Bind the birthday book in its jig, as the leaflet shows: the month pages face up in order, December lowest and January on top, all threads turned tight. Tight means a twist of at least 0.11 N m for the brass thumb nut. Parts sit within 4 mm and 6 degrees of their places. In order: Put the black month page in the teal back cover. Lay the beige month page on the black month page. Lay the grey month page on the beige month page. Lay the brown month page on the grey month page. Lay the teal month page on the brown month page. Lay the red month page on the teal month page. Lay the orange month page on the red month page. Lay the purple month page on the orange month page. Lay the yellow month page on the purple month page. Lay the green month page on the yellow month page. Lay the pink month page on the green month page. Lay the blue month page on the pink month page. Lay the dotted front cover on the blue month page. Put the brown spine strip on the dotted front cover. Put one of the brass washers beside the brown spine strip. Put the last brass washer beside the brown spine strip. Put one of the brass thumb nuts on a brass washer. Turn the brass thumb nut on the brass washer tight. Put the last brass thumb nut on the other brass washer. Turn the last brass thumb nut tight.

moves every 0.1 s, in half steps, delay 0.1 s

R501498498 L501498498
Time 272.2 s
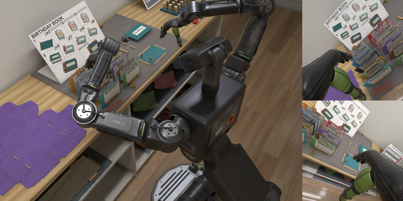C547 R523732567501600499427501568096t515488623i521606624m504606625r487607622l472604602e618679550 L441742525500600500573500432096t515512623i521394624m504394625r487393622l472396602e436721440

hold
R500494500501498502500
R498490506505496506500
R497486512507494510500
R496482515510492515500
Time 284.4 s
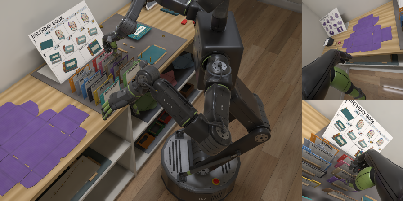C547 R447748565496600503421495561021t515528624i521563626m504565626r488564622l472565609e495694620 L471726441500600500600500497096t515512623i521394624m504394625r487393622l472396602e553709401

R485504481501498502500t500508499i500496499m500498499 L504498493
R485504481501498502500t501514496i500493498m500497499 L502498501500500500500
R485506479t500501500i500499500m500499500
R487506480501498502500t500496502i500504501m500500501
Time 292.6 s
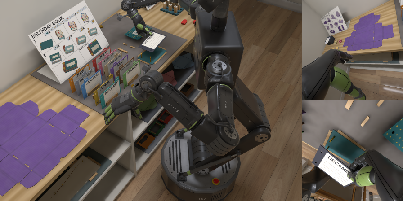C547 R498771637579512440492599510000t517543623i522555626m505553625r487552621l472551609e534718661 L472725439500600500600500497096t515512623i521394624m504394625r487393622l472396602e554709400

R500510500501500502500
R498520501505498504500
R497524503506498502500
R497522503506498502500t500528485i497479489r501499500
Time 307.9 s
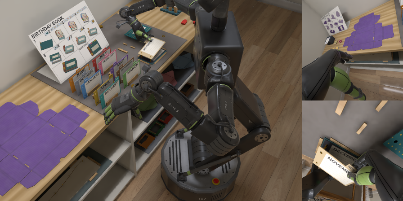C547 R497783637579511440498599516000t516543624i522554627m505553625r488552621l472549610e528723658 L472726439500600500600500497096t515512623i521394624m504394625r487393622l472396602e554709400

R502508499507498496500
R502508499507498496500
R501508498506500495500
R501508498506500495500
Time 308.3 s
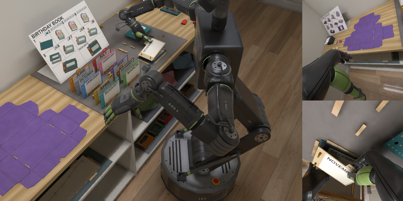C547 R496785637580512441502598521000t516543624i522554627m505553625r487553621l472549610e526723656 L472726439500600500600500497096t515512623i521394624m504394625r487393622l472396602e554709400

R501508498507500498500
R502504499504500499500
hold
R502498501
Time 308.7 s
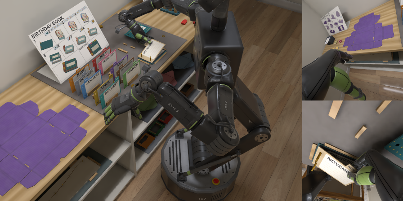C547 R496786637580512441503597525000t516543624i522554627m505553625r487553621l472549610e526724656 L472726439500600500600500497096t515512623i521394624m504394625r487393622l472396602e554709400

hold
R502498501502500499500t501525488i498481492m500495498r501497499
R502498501512500493500t500509497i499493498m500498499r500499500
R502496501522500490500t500499500i500501500m500501500r500501500l500501500
R502494501524502497500t500497500i501504500m500503500r500503500l500504500
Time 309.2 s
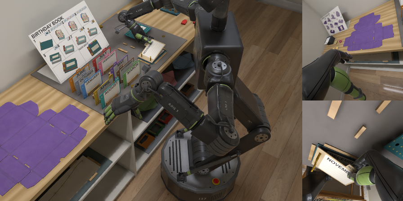C547 R496786637580513442506595530000t515541625i520554627m504554626r487554622l472549610e524723655 L472726439500600500600500497096t515512623i521394624m504394625r487393622l472396602e554709400

R504492501521502508500t500496499i501504499m500505499r500504500l499505500
R510492509517500513500t500492499i500512499m500510500r500507499l500513500
R516492515513500514500t500491499i500509498m500506500r500507499l500510500
R521494521511500514500t500494500i500507499r500507500
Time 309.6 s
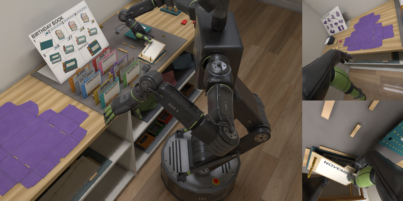C547 R498786638579526444502590544010t515535624i521559626m504561625r487559621l472558610e530720659 L472725439500600500600500497096t515512623i521394624m504394625r487393622l472396602e554709400

R524496526509500513500t500498500i500501500r500504501l501504500
R527498531506500508500r500500501
R530496534505500506500i500499500r500498500
R526486533505498512500i500499500
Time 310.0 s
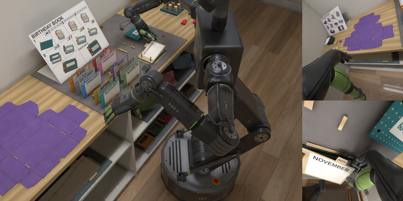C547 R502786644576535446495587549016t515531624i521563625m504562625r487564622l473564610e539717663 L472725439500600500600500497096t515512623i521394624m504394625r487393622l472396602e554709400

R519474528507498521500
R504456514513496533500
R489444495519494543500
R462436466519492543500
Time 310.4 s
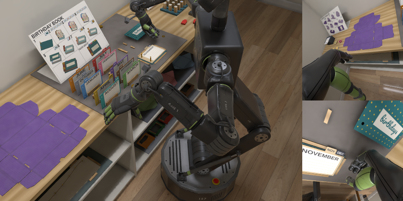C547 R504780649569553451477580555016t515531624i521562625m504562625r487562621l473564610e552713667 L472725440500600500600500497096t515512623i521394624m504394625r487393622l472396602e554709400

R436436440518490539500
R420438423519490535500
R414440417518490532500e442482485
R412440416518490532500e429476479
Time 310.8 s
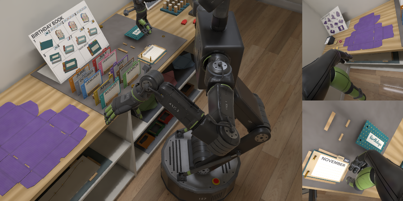C547 R492769638555575463454564562016t515531624i521562625m504562625r487562621l473564610e549711666 L472725439500600500600500497096t515512623i521394624m504394625r487393622l472396602e554709400

R414442417518490532500
R417448413516492532500
R416456411516492530500
R415472406515492527500
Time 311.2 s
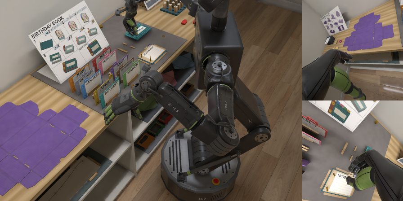C547 R470756618535591479435539565016t515531624i521562625m504562625r487562621l473564610e527706658 L472725439500600500600500497096t515512623i521394624m504394625r487393622l472396602e554709400

R411484403514492525500
R413494404512492524500
R416502403512494522500
R416508403510494522500e423492413
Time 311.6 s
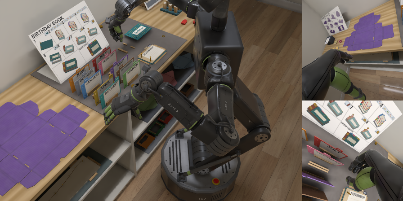C547 R450754597518598491426520564016t515531624i521562625m504562625r487562621l473564610e508704642 L471726439500600500600500497096t515512623i521394624m504394625r487393622l472396602e554709400

R415508405510494522500
R415508405512494522500
R417514405512494522500
R420534410510494522500
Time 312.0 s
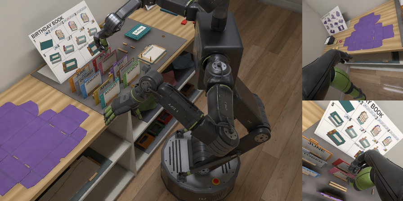C547 R430756575503600500421502561016t515531624i521562625m504562625r487562621l473564610e493703619 L472726439500600500600500497096t515512623i521394624m504394625r487393622l472396602e554709400

R429546423511494520500
R458534457507496512500
R487512488
hold
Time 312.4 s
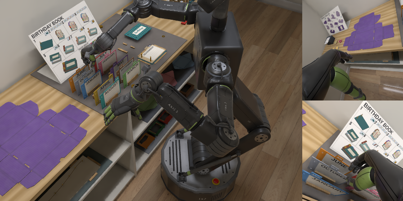C547 R418763561492599506419490558016t515531624i521562625m504562625r487562621l473564610e489707605 L471726439500600500600500497096t515512623i521394624m504394625r487393622l472396602e554709400

hold
hold
hold
R501500502
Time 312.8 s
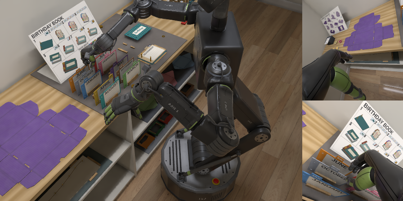C547 R418763562492599506420490558016t515531624i521562625m504562625r487562621l473564610e489708606 L472725439500600500600500497096t515512623i521394624m504394625r487393622l472396602e554709400

R503500505
hold
hold
hold
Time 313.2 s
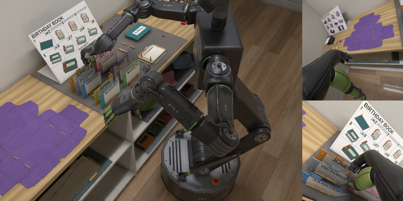C547 R418763562492599506419490558016t515531624i521562625m504562625r487562621l473564610e489708606 L472726439500600500600500497096t515512623i521394624m504394625r487393622l472396602e554709400

hold
R502512501
R502528499
R502534499
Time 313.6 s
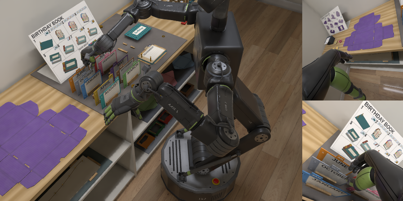C547 R418767562492599506419490558016t515531624i521562625m504562625r487562621l473564610e489709605 L472726439500600500600500497096t515512623i521394624m504394625r487393622l472396602e554709400

R502534501
R501534502
R503532503
R504518501
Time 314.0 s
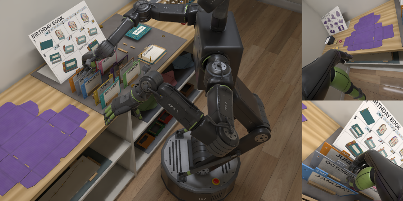C547 R418774562492599506419490558016t515531624i521562625m504562625r487562621l473564610e488713605 L472726439500600500600500497096t515512623i521394624m504394625r487393622l472396602e554709400

R502504501
hold
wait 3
R503496503
hold
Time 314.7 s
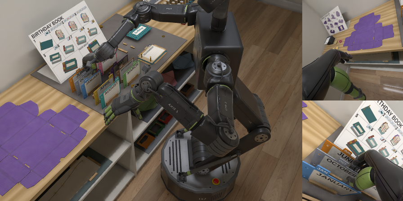C547 R418775562492599506419490558016t515531624i521562625m504562625r487562621l473564610e488714605 L472726439500600500600500497096t515512623i521394624m504394625r487393622l472396602e554709400

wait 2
Rt500504500i500495500m500495500r500495500l500494500
hold
Ri500495500m500495500r500495500l500494499
Rt499503500i500495500m500495500r500495500l500494499
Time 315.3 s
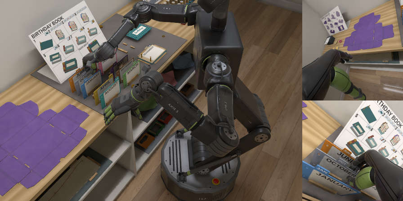C547 R418775562492599506419490558009t516534624i521558625m504558625r487558621l473559610e488714605 L472726439500600500600500497096t515512623i521394624m504394625r487393622l472396602e554709400

Rt499503500i500495500m500495500r500495500l500495500
Rt500503501i500494500m500495500r500497500
Rt500504500i500500499m500500499r500501500l500498500
Rt500504500
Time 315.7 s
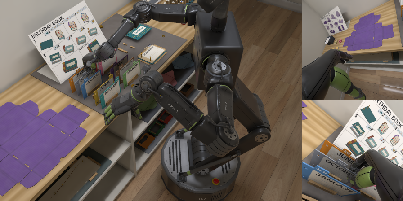C547 R418775562492599506420490558002t515537625i521554626m504554626r487555622l473553609e488714605 L471726439500600500600500497096t515512623i521394624m504394625r487393622l472396602e554709400

Ri500498499m500498499r500499500l500498500
Rt501510497i499491498m500494499r501498499l500496500
R502488501t503521490i499484495m500491497r501496498
R502472501t504532482i498478490m500488494r501494498
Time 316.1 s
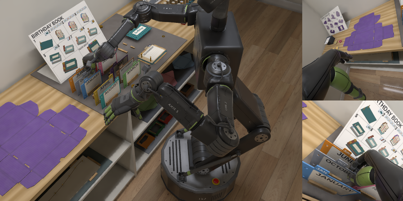C547 R418775562492599506420490558000t515541624i521554626m504555626r487556622l472550609e488713605 L472726439500600500600500497096t515512623i521394624m504394625r487393622l472396602e554709400

R504442501500498500500t504531483r500496498
R506410502499494502500
R503392503500490500500i498480491r500497499
R501380502500486500500i498479490m502490495
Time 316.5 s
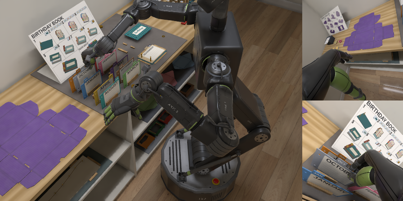C547 R418761562491599506418489556000t515542623i521553626m503553625r487553621l472549609e489704607 L472726439500600500600500497096t515512623i521394624m504394625r487393622l472396602e554709400

R515390519496486493500r500499500
R540416543489490482500
R563448570482496470500
R577478585478502462500
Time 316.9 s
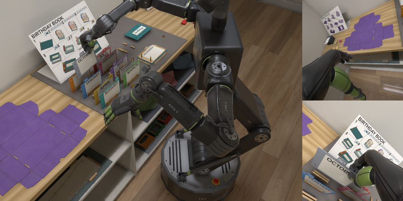C547 R424740567500600500413500549000t515543623i521554626m504553625r487553621l472549609e495695619 L471726439500600500600500497096t515512623i521394624m504394625r487393622l472396602e554709400

R585498594474504459500
R587506594475506457500
R588508592475506455500
R588508592475506455500
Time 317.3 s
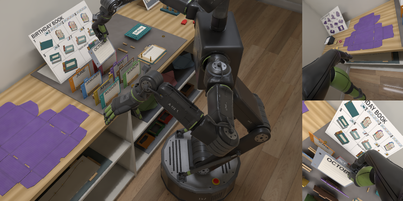C547 R443739586529594482419534549000t515543623i521554626m504553625r487553621l472549609e505698638 L472725439500600500600500497096t515512623i521394624m504394625r487393622l472396602e554709400

R588508592475506457500
R587510594475506457500
R589510595475506455500t503529484i498477489
R590510593475506455500e559516546
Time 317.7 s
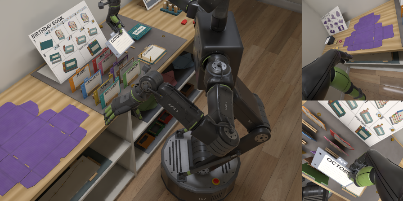C547 R462740605554576464437565542000t515543623i521554626m504553625r487553621l472549609e518703652 L472726439500600500600500497096t515512623i521394624m504394625r487393622l472396602e554709400

R588520590475504455500e557510540
R587534588477504458500
R579558579478506460500
R568582566480506463500
